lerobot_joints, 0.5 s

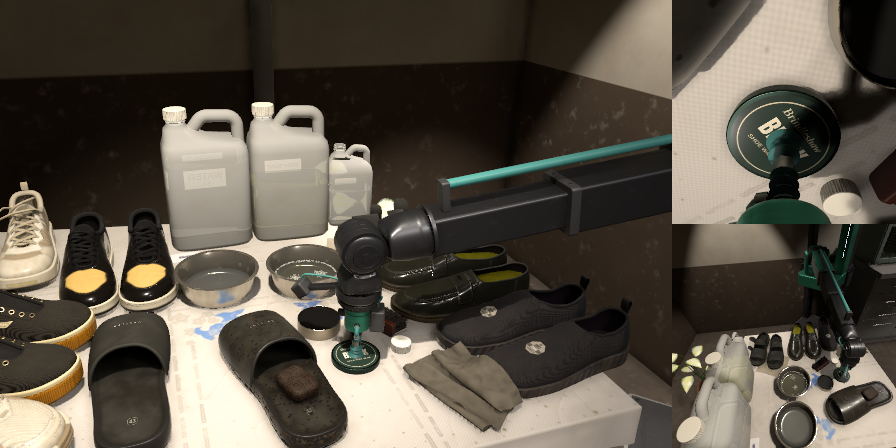R joints -40 82 188 188 0 -82 16, 700 544 9, 0 0 -100, 41 -91 0, 0. Torso joints 523. Camera 397 1209 573, 42 -81 -42, -89 -47 2
{"j1.pos": -39.9, "j2.pos": 81.8, "j3.pos": 188.4, "j4.pos": 188.4, "j5.pos": 0.0, "j6.pos": -81.7, "j7.pos": 16.0, "grip.pos": 0, "t1.pos": 523.5}

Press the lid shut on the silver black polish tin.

{"j1.pos": -39.6, "j2.pos": 83.8, "j3.pos": 187.2, "j4.pos": 187.2, "j5.pos": 0.0, "j6.pos": -83.8, "j7.pos": 15.7, "grip.pos": 0, "t1.pos": 523.2}
